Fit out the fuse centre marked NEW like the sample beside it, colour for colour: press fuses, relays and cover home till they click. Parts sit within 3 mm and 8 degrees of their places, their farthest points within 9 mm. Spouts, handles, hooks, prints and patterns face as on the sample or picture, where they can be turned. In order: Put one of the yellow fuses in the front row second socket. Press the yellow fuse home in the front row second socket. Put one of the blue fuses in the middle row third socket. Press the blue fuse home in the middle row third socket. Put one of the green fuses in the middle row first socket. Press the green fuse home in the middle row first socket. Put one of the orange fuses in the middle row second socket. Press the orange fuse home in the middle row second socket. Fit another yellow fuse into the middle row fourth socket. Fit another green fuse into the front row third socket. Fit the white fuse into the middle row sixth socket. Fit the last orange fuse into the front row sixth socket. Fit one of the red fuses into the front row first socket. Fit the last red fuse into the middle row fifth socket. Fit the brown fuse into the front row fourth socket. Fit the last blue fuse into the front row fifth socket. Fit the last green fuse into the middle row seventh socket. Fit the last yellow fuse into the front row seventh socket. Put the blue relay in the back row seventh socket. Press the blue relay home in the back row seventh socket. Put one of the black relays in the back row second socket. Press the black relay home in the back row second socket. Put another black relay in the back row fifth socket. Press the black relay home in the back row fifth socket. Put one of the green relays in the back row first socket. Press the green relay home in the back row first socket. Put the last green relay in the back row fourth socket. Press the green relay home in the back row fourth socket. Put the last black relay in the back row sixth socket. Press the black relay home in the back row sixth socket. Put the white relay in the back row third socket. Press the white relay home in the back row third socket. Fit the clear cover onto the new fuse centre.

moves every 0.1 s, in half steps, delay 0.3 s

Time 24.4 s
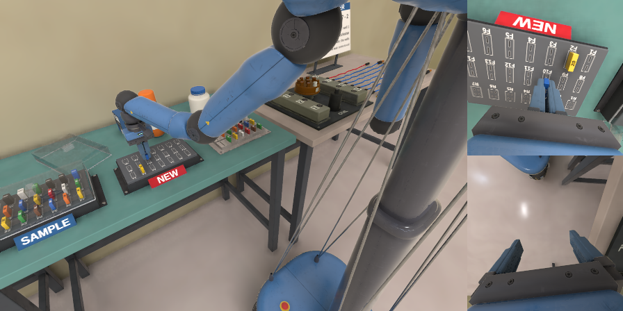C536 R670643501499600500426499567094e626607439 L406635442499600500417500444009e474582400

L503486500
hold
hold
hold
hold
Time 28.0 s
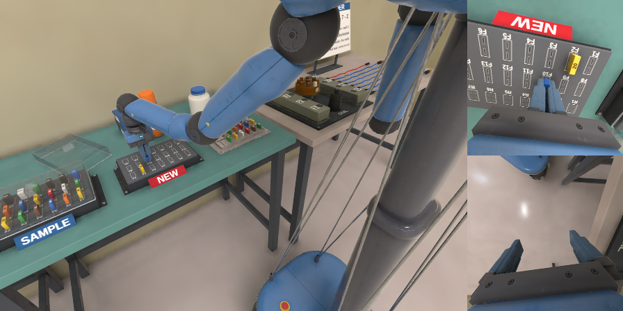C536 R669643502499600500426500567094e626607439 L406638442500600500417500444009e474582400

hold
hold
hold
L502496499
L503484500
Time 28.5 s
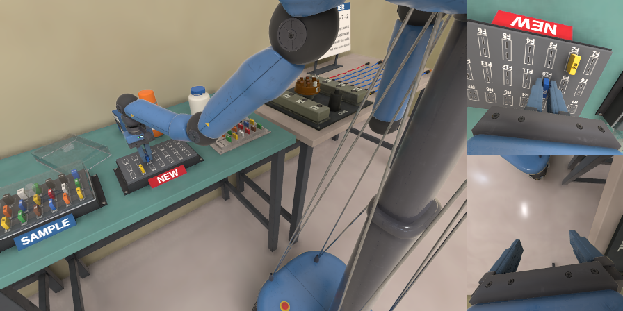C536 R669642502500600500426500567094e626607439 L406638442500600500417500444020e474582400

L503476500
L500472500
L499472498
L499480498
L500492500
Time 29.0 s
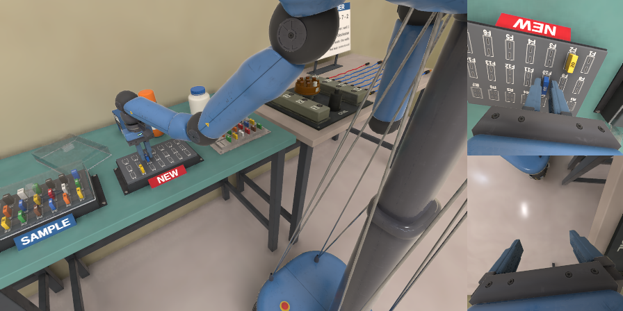C536 R669642502500600500426500567094e626607439 L407634442500600500417500444020e474582400

hold
L500500500500500500481
hold
hold
hold
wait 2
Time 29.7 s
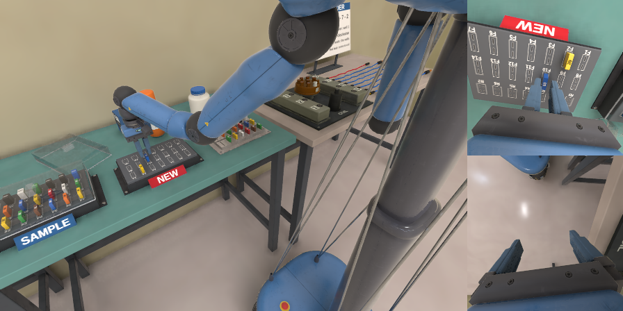C536 R669642502500600500426500567094e626607439 L406631442500600500417500444016e474582400

hold
L502508499
L502518499
L500524500
L500526500
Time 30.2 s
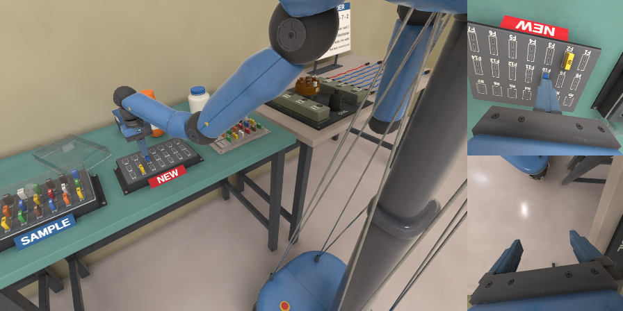C536 R669642502500600500426500567094e626607439 L406632442500600500417500444000e474582400

L498530501
L498528501
L498530501
hold
hold
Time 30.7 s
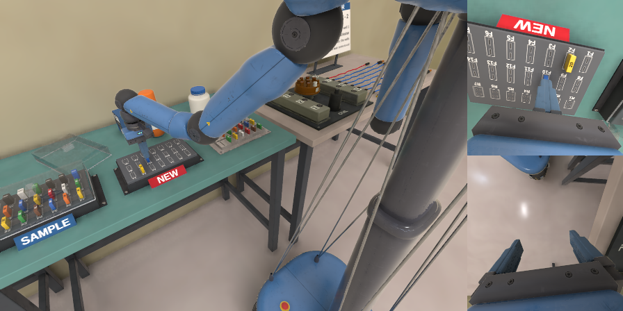C536 R670643501499600500426499567094e626607439 L407634441499600500417500444000e474582400

L498512501
L498496501499500498522
L501486502500502500500
L507480502501506502500
L523480507500522500500
L539482515500540500500
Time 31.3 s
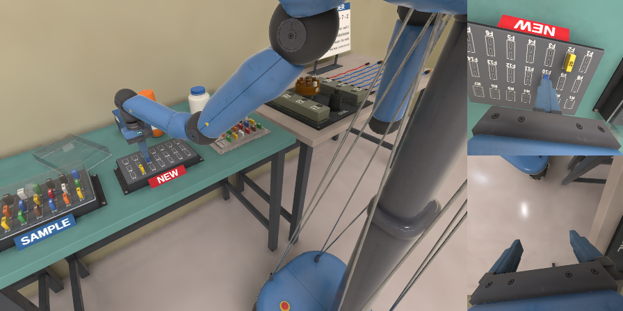C536 R669642502500600500426500567094e626607439 L406633442500600499417500444000e474582400

L556490527500562500500
L570498535500580500500
L578502539500590500500
L582502541499596498500
L585500541499598498500
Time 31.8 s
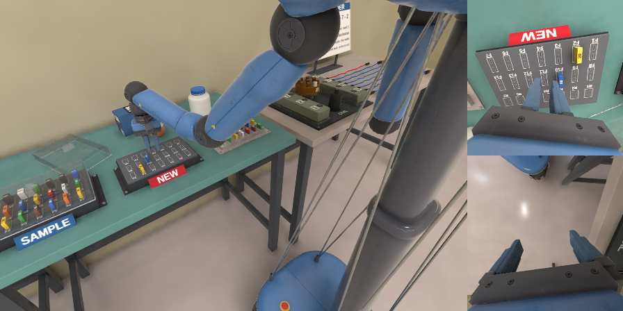C536 R669642501500600500426500567094e626607439 L417629446499600500402499480022e479586400

L586500540500598500500
L586500540500598500500
L586500540500598500500
L585500541500598497500
L585500541499598498500
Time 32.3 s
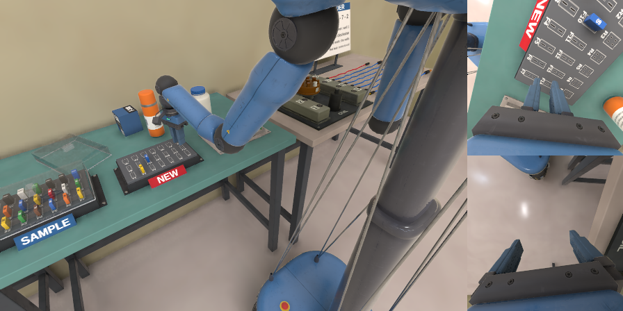C536 R669642502500600500426500567094e626607439 L440630458499600500426500567022e492593402

L585500541500598500500
L585500541503598500500
L585498541503596500500
L583500539500594500500
L572502535500584500500
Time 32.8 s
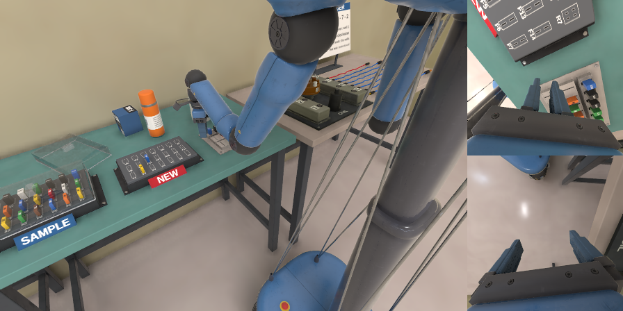C536 R669642502500600500426500567094e626607439 L464630469499600500512500599022e503596404

L558504529500568500500
L539514518499546498500
L523522510499528498500
L511522504499512498500
L503518500
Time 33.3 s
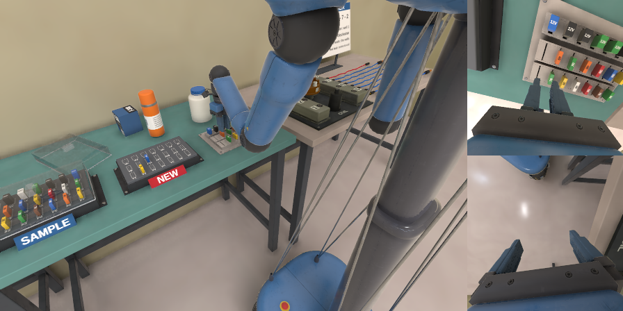C536 R669642502500600500426500567094e626607439 L484631479499600501580500560022e512597408

L499510498
hold
hold
hold
hold
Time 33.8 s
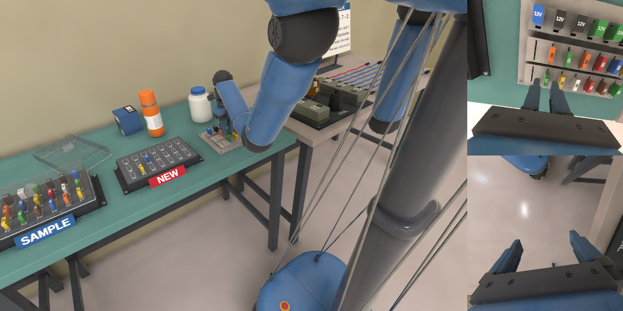C536 R669642502500600500426500567094e626607439 L486635479500600500583500556022e513597407

hold
L502498499
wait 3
L500512500
L500526500
L500536500
L500538500
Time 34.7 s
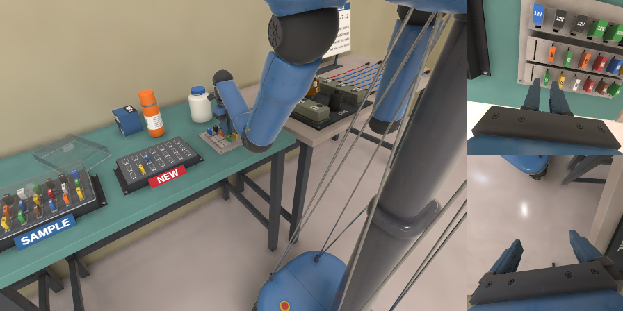C536 R669642502500600500426500567094e626607439 L486635479500600500583500556022e513597407

L500528500
L500516500500498500478
L500508500
hold
hold
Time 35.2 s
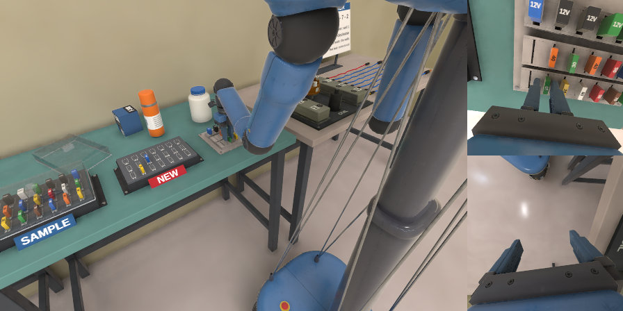C536 R669642502500600500426500567094e626607439 L486643480500600500583500556022e513598406

hold
hold
L499498498
L499492498
L499480498
L498462497
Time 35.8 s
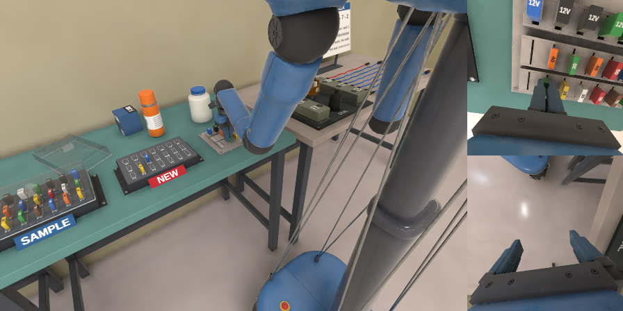C536 R669642502500600500426500567094e626607439 L486645480500600500582500557009e514598406

L495446496501496502500
L482438493504484502500
L466440486507470502500
L444454473510448503500
L425472465510430503500
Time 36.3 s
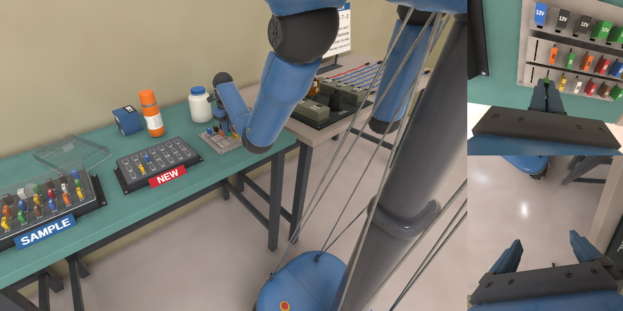C536 R669642502500600500426500567094e626607439 L485635479500600501581500559009e513598406

L413486456507420500500
L408496452502414496500
L407500451501410494500
L407500451498410494500
L407500451496410495500
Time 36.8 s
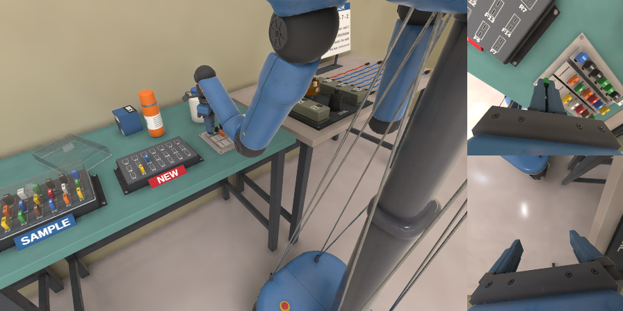C536 R669642501499600500426500567094e626607439 L463626469496600507524494597009e505598402

L407500451496410495500
L408500450496410495500
L408500450495410494500
L408498452498410497500
L408498452500410500500
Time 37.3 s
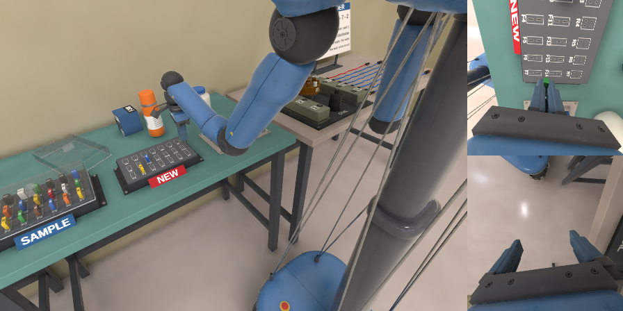C536 R669642502499600500426500567094e626607439 L440626456498600502447497585009e495595401

L407500451500412500500
L407498451500412500500
L408498452498410501500
L412500454500414503500
L425500462501426502500
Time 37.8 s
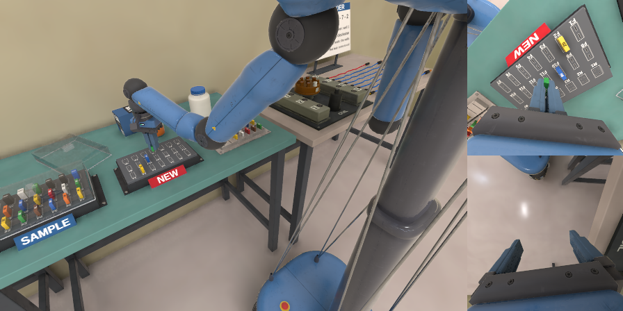C536 R669642502499600500426500567094e626607439 L413626442501600500401501515009e480587400

L441502470500442500500
L463514481498464501500
L483526491500482503500
L495526496
L500518500
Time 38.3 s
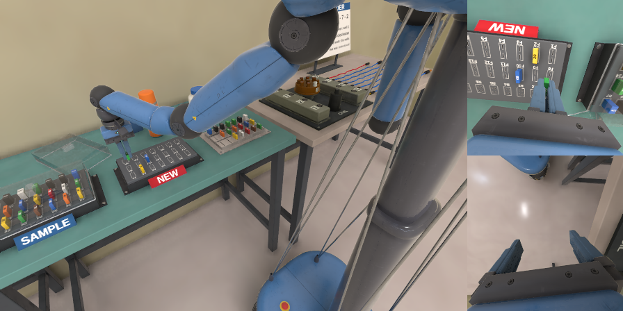C536 R669642502500600500426500567094e626607439 L393627432501600500415500448009e465575397

L500510500500500500500
hold
hold
hold
hold
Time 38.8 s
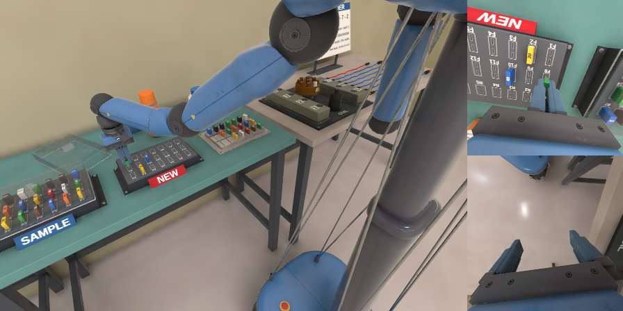C536 R669642502500600500426500567094e626607439 L391633431500600500417500444009e464574397

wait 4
L498506501
L496512505
L498516504
L500520500
L500522500
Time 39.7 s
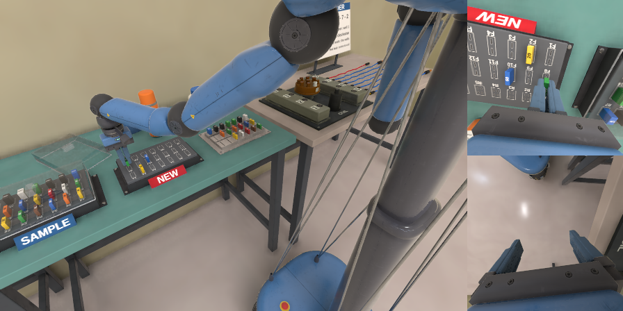C536 R669642502500600500426500567094e626607439 L391634431500600500417500444009e463573397

L500530500
hold
hold
hold
L502514499
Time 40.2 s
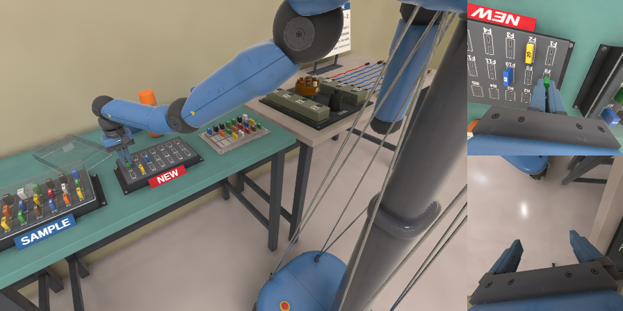C536 R670643501499600500426499567094e626607439 L391635432498600500417499444009e462571398

L502498499
L502490499
L502486499
L504488499
hold
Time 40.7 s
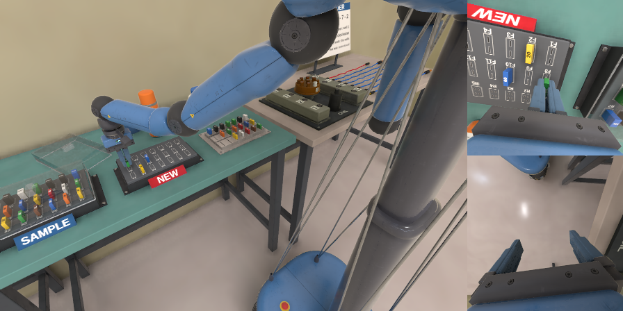C536 R669642502500600500426500567094e626607439 L391635432500600500417500444009e463573397

hold
hold
hold
hold
L499500498
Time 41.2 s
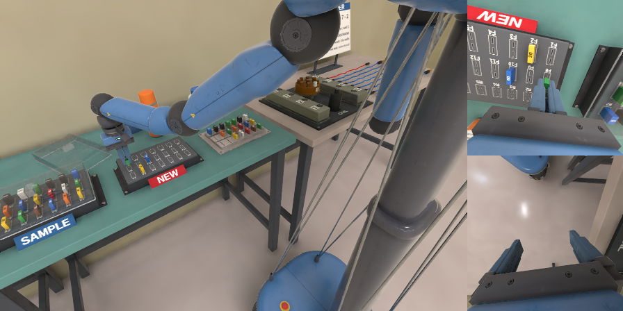C536 R669642501499600500426500567094e626607439 L391633432500600500417500444009e463573397

L499500498
L500500500
hold
hold
hold
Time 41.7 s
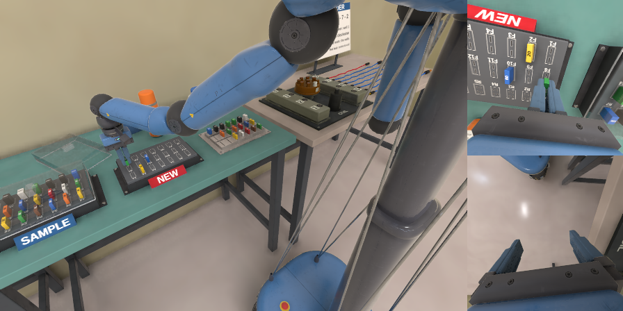C536 R669642502500600500426500567094e626607439 L391633432500600500417500444009e463572397

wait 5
L500502497
hold
L500504497
L499506498
L500510500
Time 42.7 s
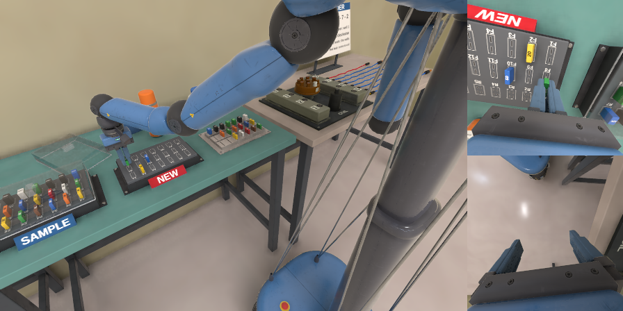C536 R669642502500600500426500567094e626607439 L391634432500600500417500444009e463573397

L500510500
hold
L500506500
hold
hold
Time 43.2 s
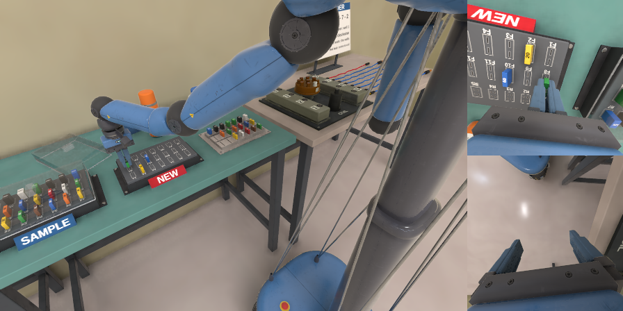C536 R669642502500600500426500567094e626607439 L391635431500600500417500444009e463572397

L498508501
L498512501
L498514501
L498516501
hold
